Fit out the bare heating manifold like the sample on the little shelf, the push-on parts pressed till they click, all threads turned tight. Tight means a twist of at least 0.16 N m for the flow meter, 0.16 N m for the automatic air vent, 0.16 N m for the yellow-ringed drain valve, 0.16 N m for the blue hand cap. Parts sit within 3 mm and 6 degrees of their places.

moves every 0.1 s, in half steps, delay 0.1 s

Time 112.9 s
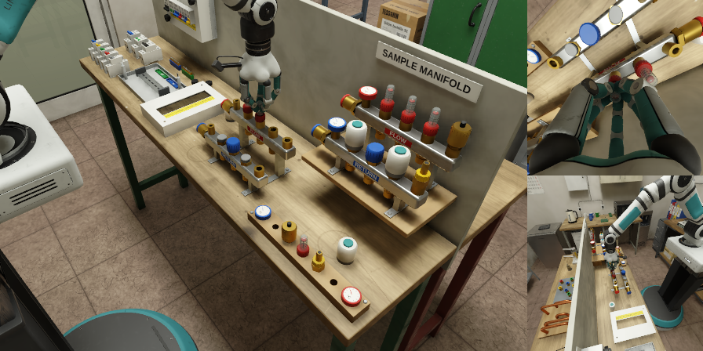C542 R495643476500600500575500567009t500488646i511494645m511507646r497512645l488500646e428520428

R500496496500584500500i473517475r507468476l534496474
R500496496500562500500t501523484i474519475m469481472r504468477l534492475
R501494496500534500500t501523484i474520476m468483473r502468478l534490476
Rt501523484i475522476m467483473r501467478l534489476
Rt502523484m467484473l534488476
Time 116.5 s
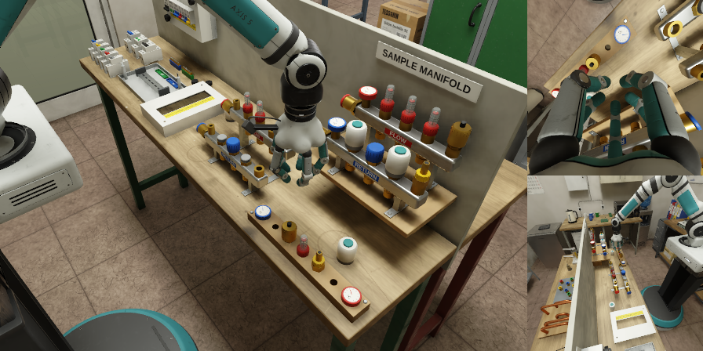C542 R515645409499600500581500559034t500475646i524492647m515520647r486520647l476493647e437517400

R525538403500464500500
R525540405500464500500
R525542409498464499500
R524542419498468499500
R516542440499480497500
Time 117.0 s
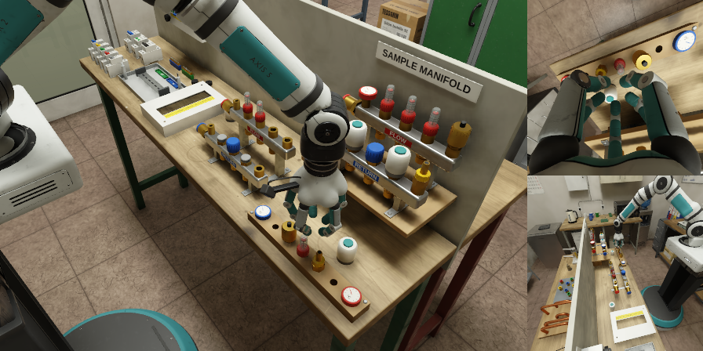C542 R523657384499600500558500582034t500475646i524492647m515520647r486520647l476493647e445526389

R508538462499490497500
R502524484
R500512496
hold
R496500500500500500500
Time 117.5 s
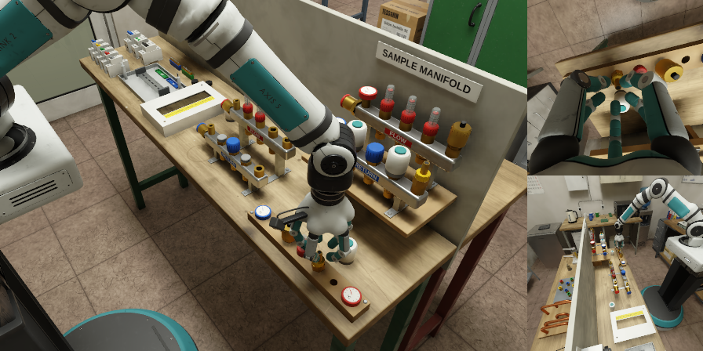C542 R525664377500600500552500586034t500475646i524492647m515520647r486520647l476493647e450532385

hold
R497498501
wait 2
R497498503
hold
R497496503
hold
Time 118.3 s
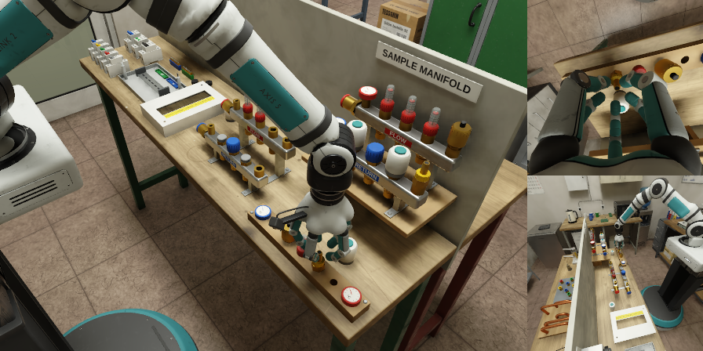C542 R525664378500600500552500586034t500475646i524492647m515520647r486520647l476493647e450532385

hold
R499512504
R500528506
R500540506
R499542502
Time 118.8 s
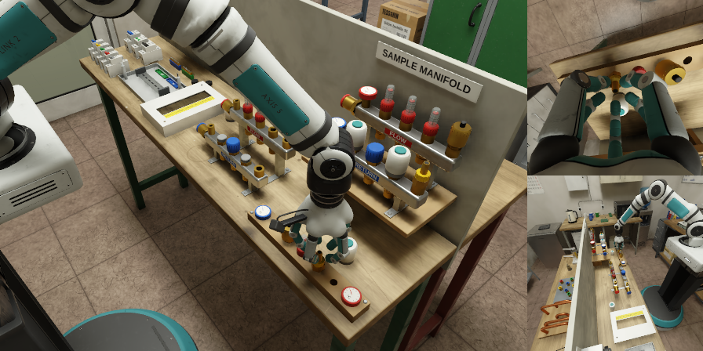C542 R525668379500600500552500586034t500475646i524492647m515520647r486520647l476493647e451534385

R496536500
R496524499
R498510499
hold
R497498501
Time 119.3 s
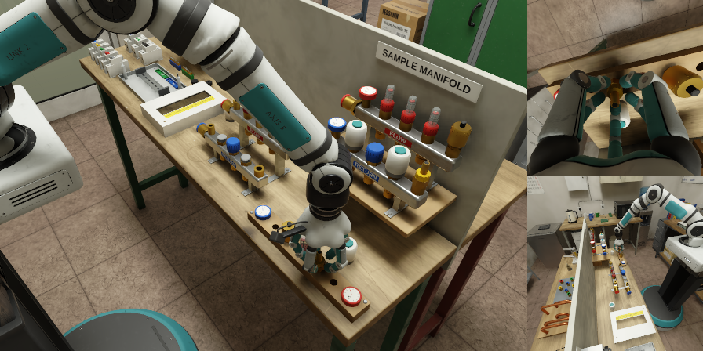C542 R525675379500600500552500586034t500475646i524492647m515520647r486520647l476493647e455539385

hold
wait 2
Rt500502500i497501500m498497500r502497500l503501500
R496498499500498500500t500504500i495502500m497496500r503496500l505501500
Rm497496500r503495500
R496496499500498500500t500504501i495502500m497496500r503495500l505501500
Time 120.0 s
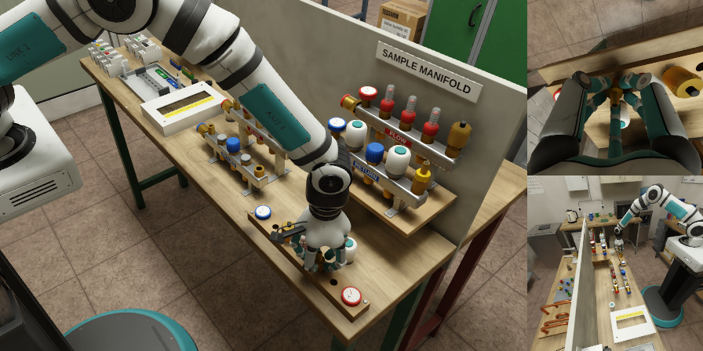C542 R525676379500600500551500586028t500478646i521493647m513518647r488518647l479493647e455539385

R496496500500498500500t500504501i495502500m497496500r503496500l505502500
R496494500500498500500t500505500
R497478501t500503497i494502496m496495496r504494496l506502496
R497458501501496498500t500508495i487504492m492489492r508488492l513504492
R495432507501488498500t500509494i485505491m491487491r509486490l515505491
